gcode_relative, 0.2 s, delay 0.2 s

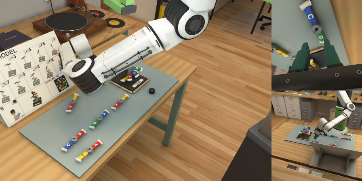R 757 74 877, 1 -35 -94, 100 3 0, 34. Base. Camera -176 612 1683, 58 -51 -63, -59 -80 10

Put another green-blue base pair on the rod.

G91 G1 X-0.7 Y12.6 Z-14.9 A0.4 B-0.1 C3.3 S33.8
